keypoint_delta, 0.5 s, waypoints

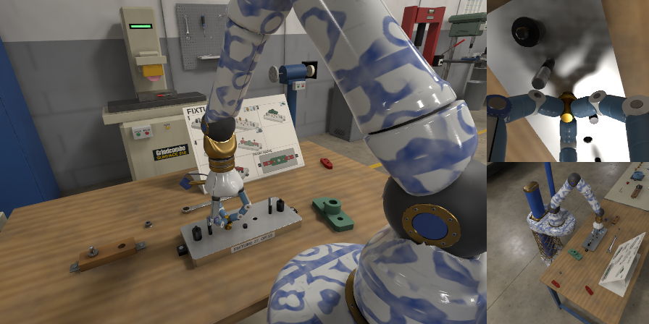R -58 403 532, 1 100 -2, 44 2 90, 9, tips 0 -13 132, 10 6 132, -11 7 132. Base. Camera 449, -2 41 91, 100 4 0

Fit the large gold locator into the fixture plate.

R501513500497500496501500504t500499499i501502500m499501500
